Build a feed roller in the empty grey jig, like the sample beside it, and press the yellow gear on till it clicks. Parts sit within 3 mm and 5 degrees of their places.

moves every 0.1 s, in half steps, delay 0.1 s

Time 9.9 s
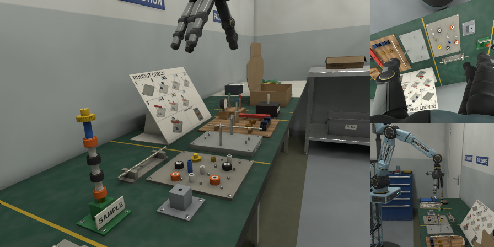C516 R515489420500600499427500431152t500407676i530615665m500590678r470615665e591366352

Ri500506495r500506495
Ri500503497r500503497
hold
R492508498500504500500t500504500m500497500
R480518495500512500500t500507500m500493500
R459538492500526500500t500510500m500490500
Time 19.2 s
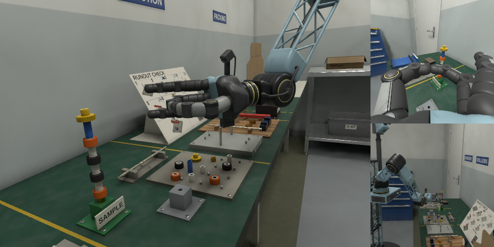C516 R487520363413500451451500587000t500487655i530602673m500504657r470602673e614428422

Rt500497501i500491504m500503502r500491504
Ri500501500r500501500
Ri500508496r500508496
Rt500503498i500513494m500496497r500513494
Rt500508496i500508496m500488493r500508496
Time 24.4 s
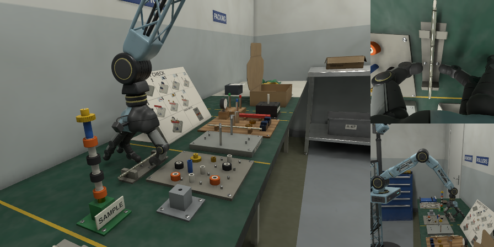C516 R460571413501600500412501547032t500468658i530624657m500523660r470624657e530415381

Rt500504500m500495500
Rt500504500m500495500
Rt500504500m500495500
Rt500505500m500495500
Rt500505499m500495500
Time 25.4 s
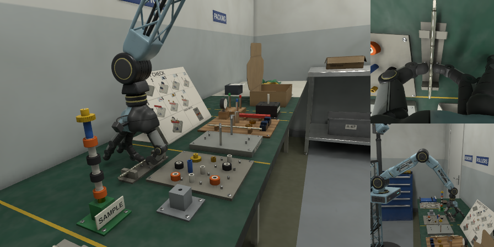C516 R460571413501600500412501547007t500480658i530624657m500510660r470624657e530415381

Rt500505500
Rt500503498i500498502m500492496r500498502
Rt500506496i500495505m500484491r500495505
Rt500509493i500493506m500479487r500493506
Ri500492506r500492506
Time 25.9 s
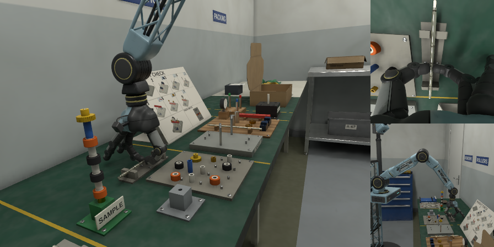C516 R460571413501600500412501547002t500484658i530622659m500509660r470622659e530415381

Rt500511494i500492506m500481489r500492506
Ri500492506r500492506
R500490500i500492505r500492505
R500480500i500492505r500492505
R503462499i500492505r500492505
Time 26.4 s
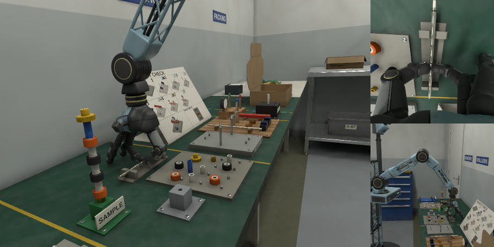C516 R460571413501600500412501547000t500484657i530611668m500508660r470610668e530415381

R503446499499500502500i500492505r500492505
R503436493496502505500i500492505r500492505
R508434486489504510500
R520444472478508519500e570456521
R527452460470512528500e584456528
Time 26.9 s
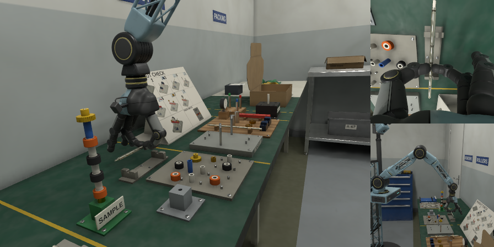C516 R461557411497600496413499548000t500484657i530599675m500508660r470599675e538406380

R531456452465514532500e594462534
R531458451465514532500e602472542
R531460451465512532500e604482547
R531460451464512534500e603492549
R529460452464512534500e602500551
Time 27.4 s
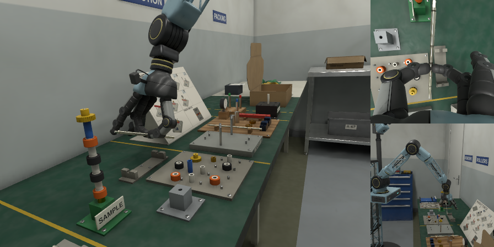C516 R467546399470591472420492559000t500484657i530598676m500508660r470598676e561397388

R531462452465514532500e601510553
R531462451464514534500e601518553
R533462447462514535500e600528555
R531460446461514537500e598536554
R532460444460514539500e590544552
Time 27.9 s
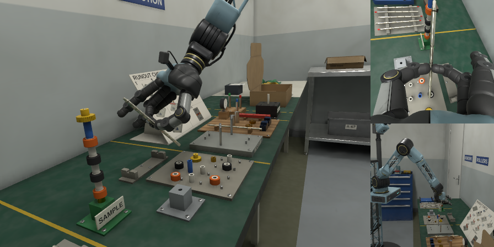C516 R475534384440564452432489572000t500484657i530598676m500508660r470598676e591400402

R535462443460514539500e583554554
R535466443460514539500e589576565
R534470445460514539500e596600573
R531472446463514538500
R530474450466512535500e566608559
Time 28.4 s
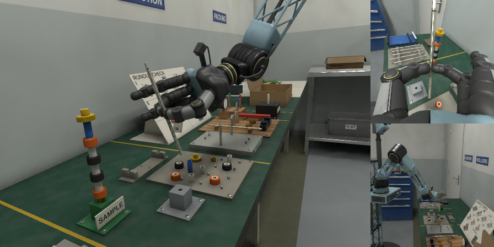C516 R482524372420528447443494582000t500484657i530598676m500508660r470598676e609413414

R522480462472510527500e542586543
R514488474481506518500
R507494485491502511500
hold
R500500500
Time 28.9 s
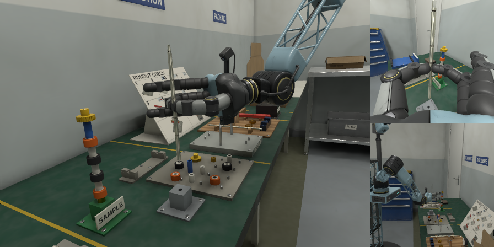C516 R487519363413500451451500587000t500484657i530598676m500508660r470598676e620432423

hold
hold
hold
hold
R500516500
R498534499
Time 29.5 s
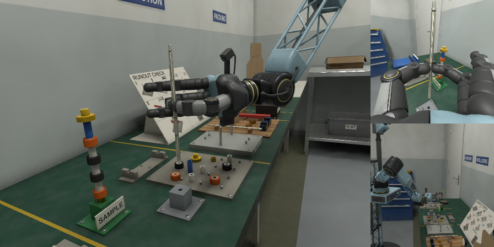C516 R487519363413499450450500587000t500484657i530598676m500508660r470598676e620433424

R498546499
R498548499
R499546497
R498542499
R498534499
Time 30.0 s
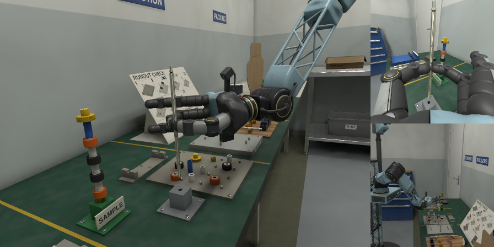C516 R487530363413499450450500587000t500484657i530598676m500508660r470598676e618444428

R500524500
R500518500
R500516500
hold
R500504500
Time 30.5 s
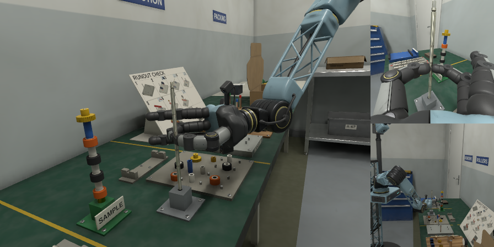C516 R487536363413499450450500587000t500484657i530598676m500508660r470598676e617450430

hold
hold
R500510500
R501520498
R500528500
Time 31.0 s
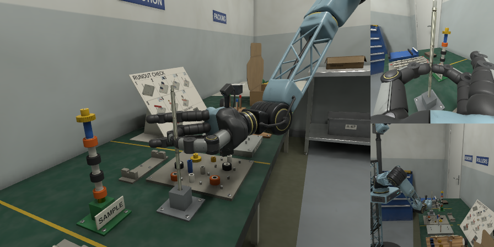C516 R487539363413499450450500587000t500484657i530598676m500508660r470598676e616452431

R500526500
R500524500
R500522500
R500514500
hold
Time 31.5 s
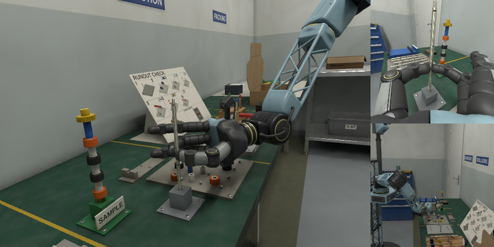C516 R487545363413499450450500587000t500484657i530598676m500508660r470598676e615458432

hold
R500498500t500506497m500490495
Rt500499500m500499500
R500498500m500500499
R500498500m500500499
Rt500500499m500500499
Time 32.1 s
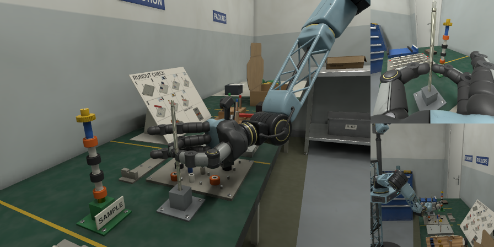C516 R487545363413499450450500587003t500483658i530598676m500509661r470598676e615458432

Rt500499499m500501499
Rt500495499i500502499m500505499r500502499
R502496501t500491500i500514492m500512499r500514492
R516482509t500489501i500519488m500513500r500519488
R532464517t500488502i500517488m500513500r500517488e525446485
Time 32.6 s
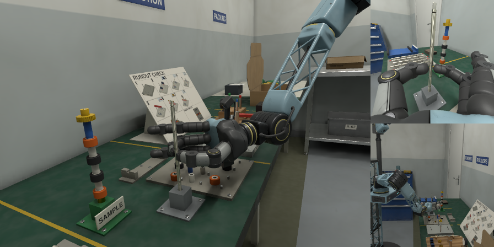C516 R487544363413499450450500587013t500479657i530602674m500515659r470602674e615457432

R545452527504496502500t500489502i500511492m500511501r500511492
R545450532509488504500t500491500i500509492m500509501r500509492
R535466538520476509500t500495499i500508493m500506500r500508493
R524484539532464512500t500499499i500506495r500506495
R514496542541456517500
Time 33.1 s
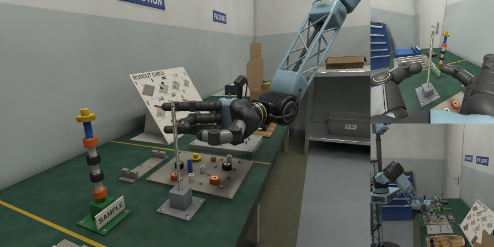C516 R497534370417501444444492583043t500465658i530621660m500531660r470621660e620440426

R511500543544452518500
R509502542546450519500
R509502542547448517500e429462483
R509502542547448517500e430462481
R508502541545450516500e435464479
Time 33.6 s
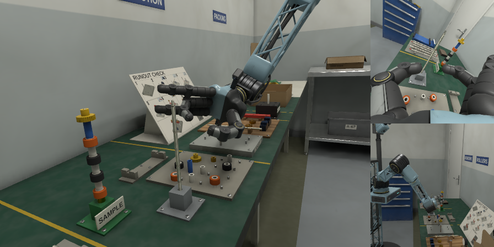C516 R501534380445517418422456544044t500465658i530625657m500532660r470625657e606428422

R508502541544450518500
R508504539546448519500
R508508536545448521500
R505514533543446522500
R506518531540446523500
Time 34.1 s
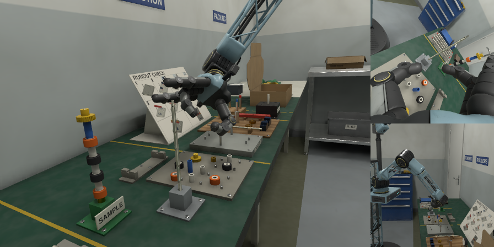C516 R504536390477545414424436486044t500465658i530625657m500532660r470625657e592420417

R505522528538446522500
R505528527536444523500
R504532526536444523500
R504534526535444525500
R506532525535442525500
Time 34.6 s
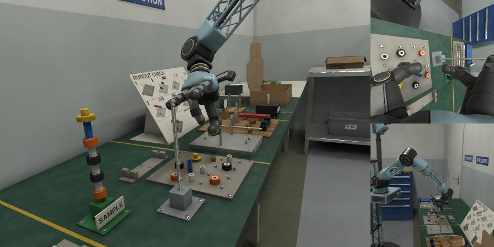C516 R507543398504570428458436436044t500465658i530625657m500532660r470625657e583416413

R506532525535442525500
R505532522535444525500
R507532523535446525500
R509532524535446525500
R510532522535444525500
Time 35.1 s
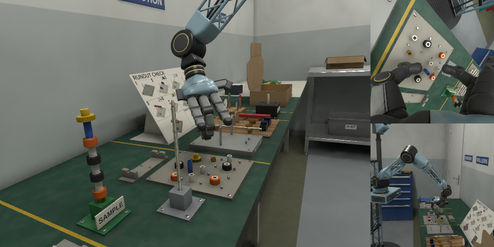C516 R509552405514589457511456411044t500465658i530625657m500532660r470625657e580411408

R510532522535444525500
R510532522535446525500
R510530522533450524500
R509524515525462518500
R507514510517474512500
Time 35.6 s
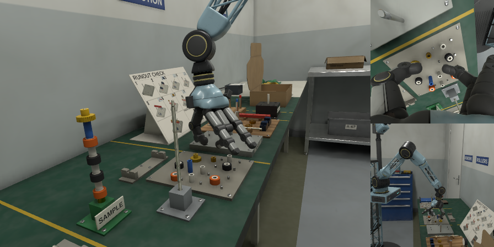C516 R511561412505599491560490421044t500465658i530625657m500532660r470625657e580403402

R504508506508486506500
hold
hold
hold
hold
hold
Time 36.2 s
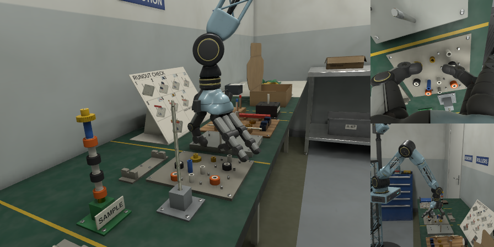C516 R511563414500600499570499429044t500465658i530625657m500532660r470625657e580401400

hold
R503512499502498501500t500505500m500497500
R503526499502496501500t500507500m500495500
R503538497500494500500
R501540498t500504500m500495500
R501536498t500503500m500495500
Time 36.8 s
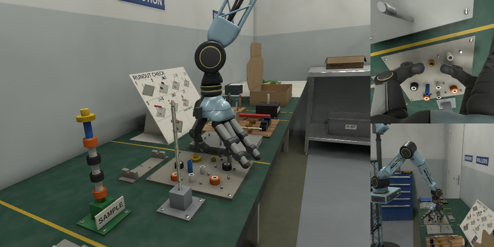C516 R512569414500600499572499431033t500471658i530625657m500528660r470625657e578403402

R500526500m500495500
R501514498t500503500m500495500
Rt500503500m500495500
Rt500503500m500496500
Rt500503500m500495500
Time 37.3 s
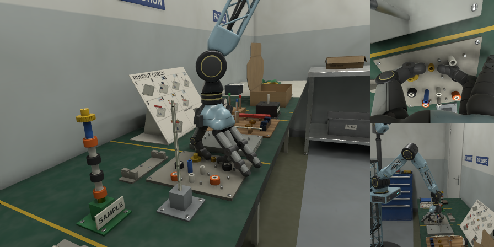C516 R512573413500600499572500431023t500475658i530625657m500521660r470625657e575407404

Rt500504500m500495500
Rt500504500
Rt500504500m500496500
Rt500504500m500496500
Rt500500499m500498499
Rt500501498i500497503m500496497r500497503
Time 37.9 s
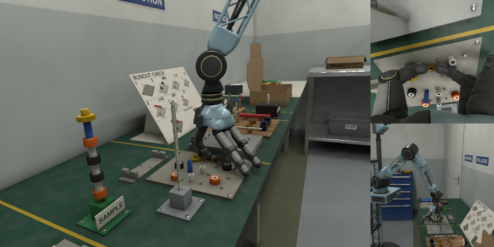C516 R512573413500600499572500431013t500479658i530625657m500515660r470625657e575406403

R500498500t500502498i500492507m500495497r500492507
R499478502t500503499i500491507m500494498r500491507
R499452497i500491507r500491507
R492426483500502500500t500504499i500492506r500492506
R484410464500504500500i500492505r500492505
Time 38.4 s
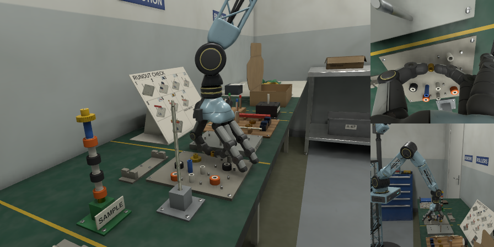C516 R512567413500600499572500431012t500479657i530614666m500514660r470614666e577404402

R473400444500506500500i500492505r500492505
R467398428500510500500i500493504m500494497r500493504
R463398422498510499500i500492504r500492504
R461400418498510499500
R461404416498510499500i500494503r500494503
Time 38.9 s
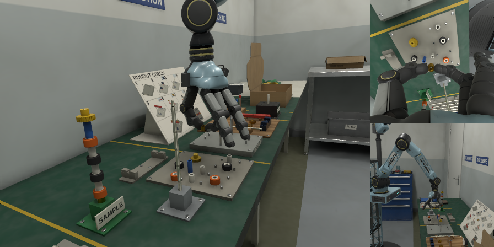C516 R503538395500600500566500425012t500479657i530601673m500514660r470601673e581384382

R460408414498510499500i500494503r500494503
R459414413498510499500
R459420413498510499500
R459426413498510499500
R461434416497508501500
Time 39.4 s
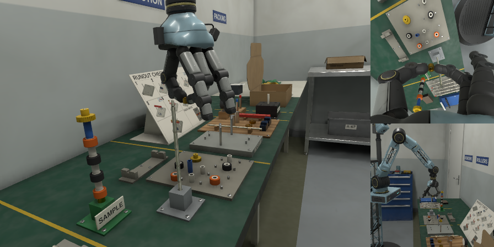C516 R493516372500600500559500419012t500479657i530596676m500514660r470596676e582372363

R468450435497506501500
R479466455498504499500
R489484480
hold
hold
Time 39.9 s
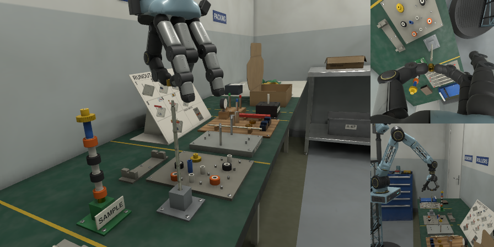C516 R489509362501600500556500417012t500479657i530596676m500514660r470596676e581370356

hold
hold
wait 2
R500518500
R501536498
R500542500
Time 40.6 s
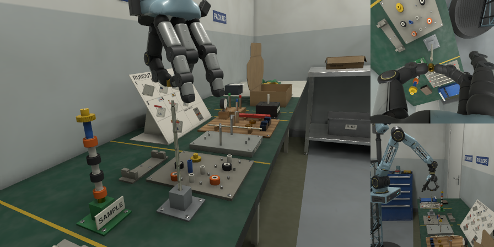C516 R489511362501600499557499418012t500479657i530595676m500514660r470595676e579371359

R500534500499500502500
R501532498497500507500
R502534501494500513500
R501542503486500522500
R502548501480500530500
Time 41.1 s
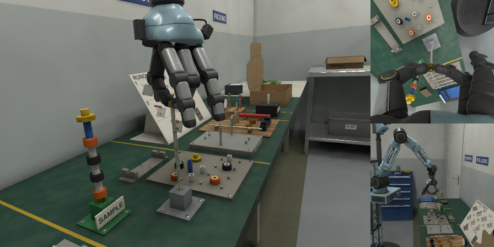C516 R489520362496600497557500418012t500479657i530595676m500514660r470595676e578373363

R504552502475500535500
R502550501476500537500
R500550500476500537500
R500550500474500537500e563582617
R501554503479500532500e556594614
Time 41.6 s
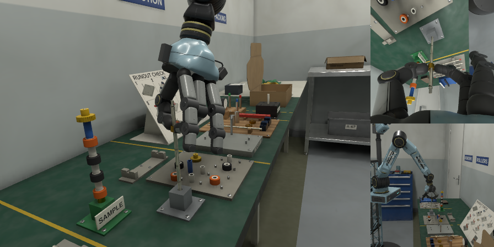C516 R488532361469592478557500418012t500479657i530595676m500514660r470595676e589384385

R501558503484500526500
R500564500491500516500
R501572498
R499576497499500502500
R500574500
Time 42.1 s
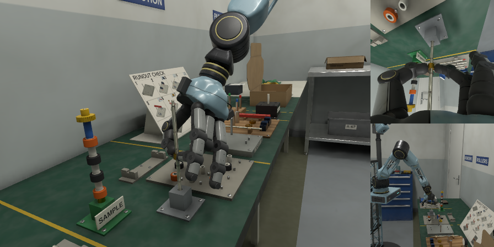C516 R488548361453582467557500418011t500479657i530595676m500514660r470595676e594405406

R502564501
R501552498
R500532500
hold
Ri500501500m500496499r500501500
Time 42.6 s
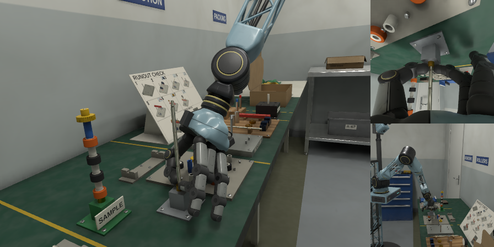C516 R488563361452581467557500418009t500480657i530595676m500512659r470595676e585414412

R500502500t500503499m500495498
Ri500499500r500499500
Rt500501502i500500499m500497501r500500499
Rt500489512i500508496m500512512r500508496
Rt500461523i500517491m500542522r500517491
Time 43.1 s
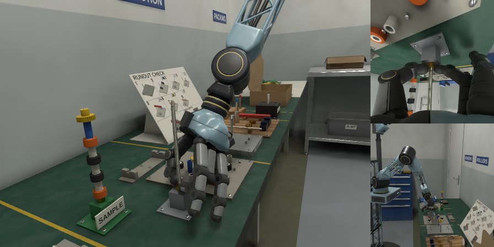C516 R488563361452582467557500418011t500480658i530596676m500513660r470596676e585414412

Rt500438520i500521487m500561519r500521487
Rt500435513i500516489m500564513r500516489
Rt500456498i500514489m500556509r500514489
Rt500478495m500560504
Rt500489496i500506495m500562500
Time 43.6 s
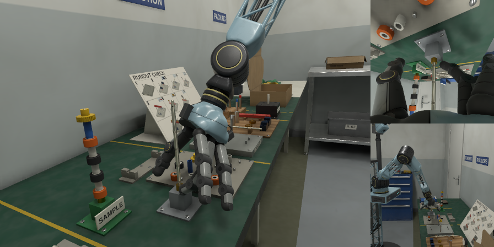C516 R488560363453582466557498418112t500412677i530622659m500547683r470622659e589414412

Rm500553490
Ri500501499m500517495r500501499
Rt500503500m500498499
R502496505501500498500t500506500m500487502
R506494507502498496500t500509500m500485501
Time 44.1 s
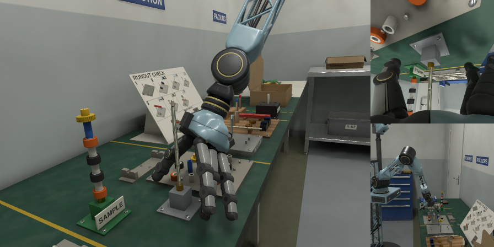C516 R488563361453582467557500418152t500410676i530624657m500590677r470624657e585414412

R509490509504496495500t500509500m500488500
R510490511505494494500t500510500m500489500
R512488512507492490500t500508500m500490500
R515486516507490490500t500507499m500489500
R517484516509488489500t500506499m500489500
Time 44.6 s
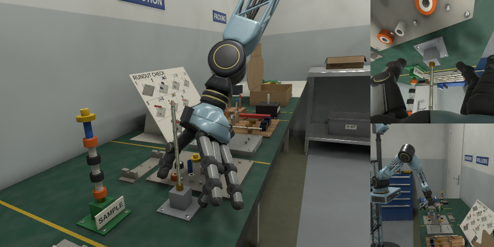C516 R491561364460586469562500421121t500424676i530625657m500569678r470624657e585408408

R519484520510488487500t500507500m500489500
R521484521511488485500t500508500m500489500
R520486523511488485500t500509500m500489500e485464467
R520488523511486485500t500509500m500488500e481466465
R521490521511486485500t500509500m500488500e480470467
